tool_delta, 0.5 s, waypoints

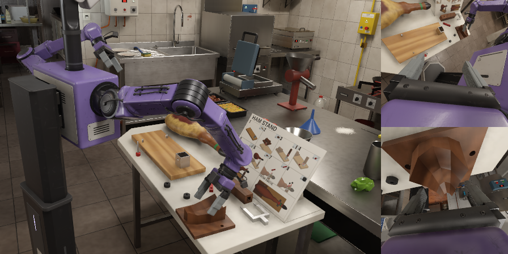R 83 701 1002, -53 81 -25, 42 0 -91, 94. L -340 349 1554, 57 68 -46, -24 -40 -89, 94. Base. Camera 774, 2 38 93, 100 -4 0

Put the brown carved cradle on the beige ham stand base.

R506500532500500499500 L500500500
